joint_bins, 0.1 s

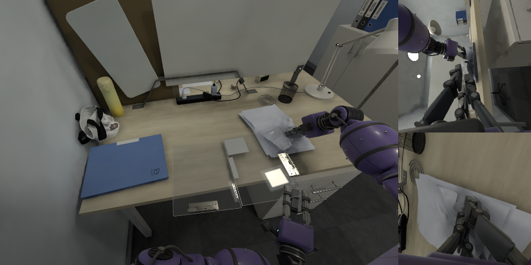R joints 35 57 9 71 -117 58 70, 647 -558 31, 56 5 -82, -82 -9 -57, 0. L joints 57 -8 -95 69 -70 -72 23, 362 -381 46, 83 -56 7, -1 -14 -99, 1. Torso joints 422. Camera 181 -13 599, 68 -13 -72, -19 -98 0

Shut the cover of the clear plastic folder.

128 129 128 129 128 129 129 0 130 129 128 132 125 123 139 0 128
